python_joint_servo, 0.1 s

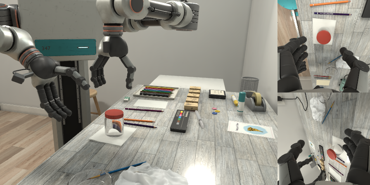R joints 75 36 -78 101 -113 46 15, 609 -4 160, 46 61 -64, -39 -51 -76, 101, tips 0 -60 145, 23 59 147, 0 59 147, -23 59 147. L joints 91 33 -86 95 -89 95 114, 524 130 179, 0 0 -100, 61 79 0, 84, tips 0 52 145, 23 -50 146, 0 -50 147, -23 -50 147. Torso joints 611. Base. Camera 1244 -18 359, -91 29 -28, 30 95 1
right.servo_j([1.307, 0.628, -1.368, 1.760, -1.967, 0.802, 0.253])
right.gripper.move(0.101)
right.move_thumb(0.000, -0.060, 0.145)
right.move_index(0.023, 0.059, 0.147)
right.move_middle(0.000, 0.059, 0.147)
right.move_ring(-0.023, 0.059, 0.147)
left.servo_j([1.585, 0.573, -1.498, 1.653, -1.548, 1.651, 1.994])
left.gripper.move(0.084)
left.move_thumb(0.000, 0.052, 0.145)
left.move_index(0.023, -0.050, 0.146)
left.move_middle(0.000, -0.050, 0.147)
left.move_ring(-0.023, -0.050, 0.147)
torso.move(0.611)
base.move(0.000, 0.000, 0.000)

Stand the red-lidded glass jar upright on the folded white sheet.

finish()
